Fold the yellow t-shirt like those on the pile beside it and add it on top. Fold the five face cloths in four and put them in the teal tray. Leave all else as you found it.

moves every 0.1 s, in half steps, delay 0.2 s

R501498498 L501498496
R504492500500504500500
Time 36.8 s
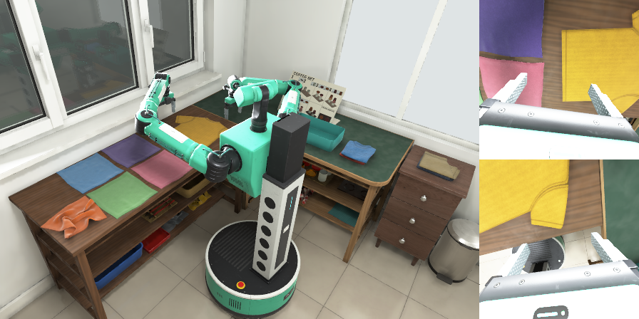C537 R504766719500600500566500575110e595724735 L407751686500600499567501574110e404709593

R508484501500508500500 L501498498
R514474508500516500500
R523462513500524500500
R528454515500528500500
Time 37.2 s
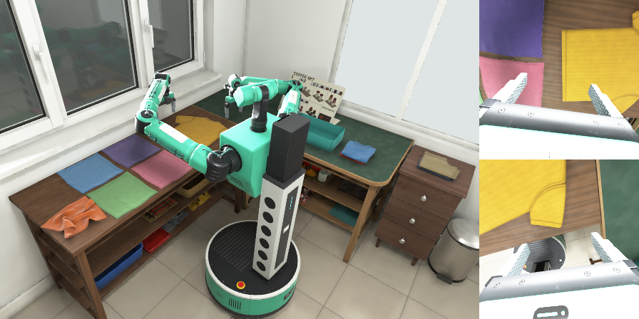C537 R506763720500600500571500570110e597724735 L407751686500600499567501574110e404709593

R530452516500530500500
R529450518500530500500
R529450518500530500500
R529450518501532498500
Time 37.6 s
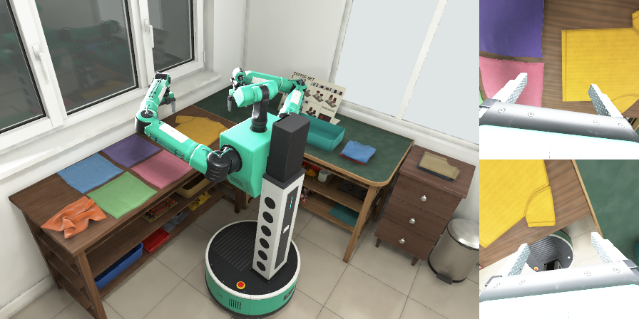C537 R512753724500600499585500553110e602722733 L407751686500600499567501574110e404709593

R530452516501532498500
R529450518502530501500
R529450518500530500500
R530450516500532500500e511486494
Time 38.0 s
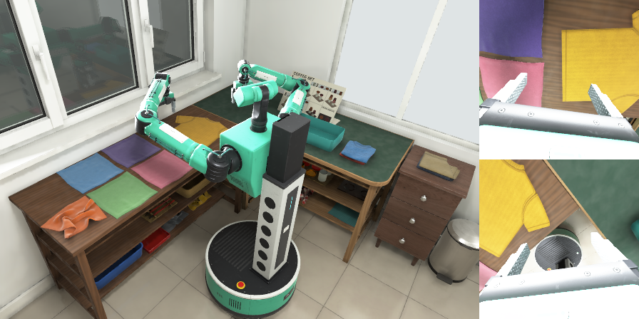C537 R520741729500600500596500529110e606720731 L407751686500600499567501574110e404709593

R530450516500532500500e509482493
R529450518500530500500e512480492
R529452518501530498500e515470489
R530452516501532498500e522458483
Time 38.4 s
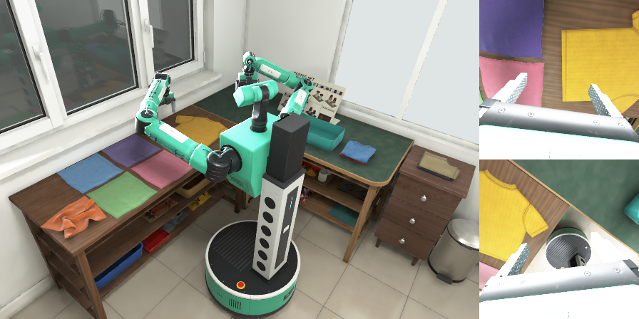C537 R525732733500600500600500508110e610717730 L407751686500600499567501574110e404709593

R530450516500532500500e521454480
R529450518500530500500e521454478
R528450517500530500500e520454478
R528450517502530501500e516452476
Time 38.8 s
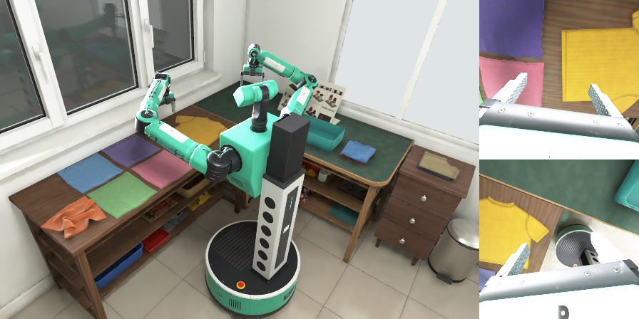C537 R532722737500600499599500484110e615708725 L407751686500600499567501574110e404709593

R530450516502530501500e517452474
R530450516500530500500e513452473
R530450516500532500500e510454474
R528452517501530498500e508452473
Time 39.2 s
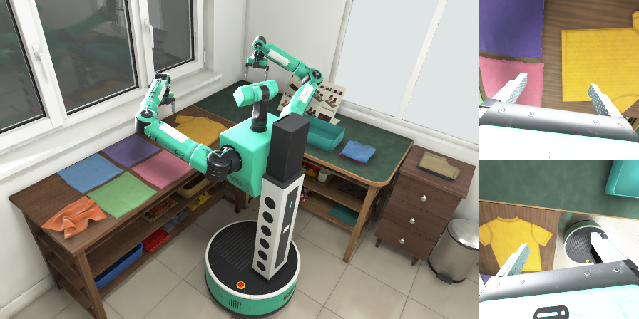C537 R538711742500600500592500462110e619698719 L407751686500600499567501574110e404709593

R526454517501528498500e504452474
R522464511500522500500e502464477
R515474506500516500500e501476486
R509484504e498484493
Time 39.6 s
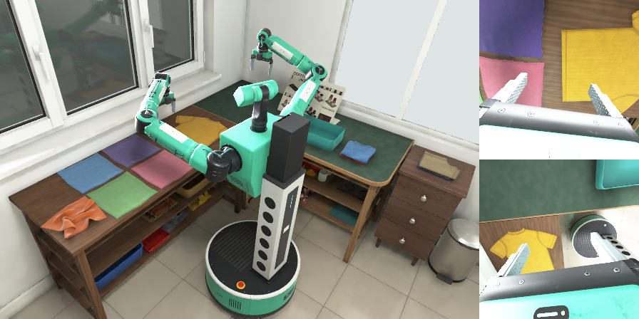C537 R544702746500600499582500443110e621689714 L407751686500600499567501574110e404709593

R503492499503502499500
hold
hold
R501498496500500500500
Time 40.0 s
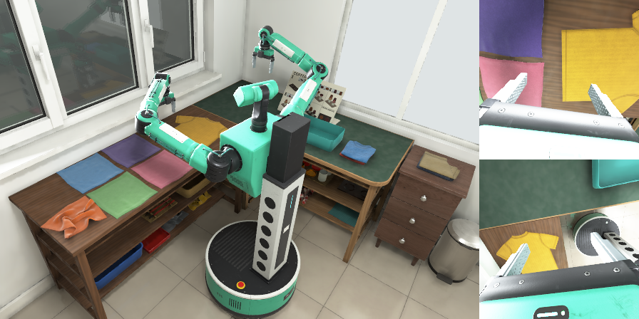C537 R545700746500600500580500440110e621687712 L407751686500600499567501574110e404709593

hold
hold
R500496494
hold
hold
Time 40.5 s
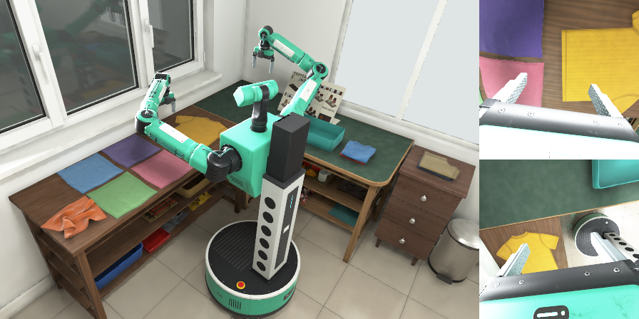C537 R545700746500600500580500440110e622687712 L407751686500600499567501574110e404709593

hold
B500500499
B500500493
B500500483
B500500472
B500500461
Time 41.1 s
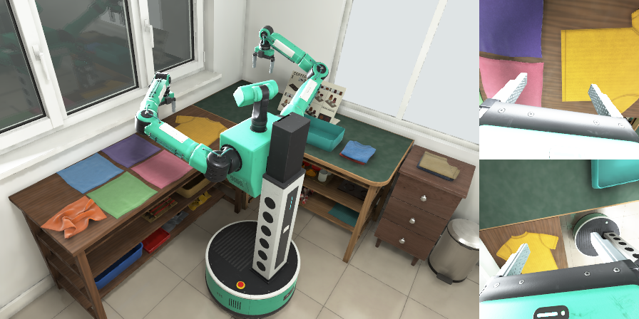C537 R547700746500600500579500439110e625687710 L408751688500600499568501573110e405709597

B500500451
B500500443
B500500435
B500500429
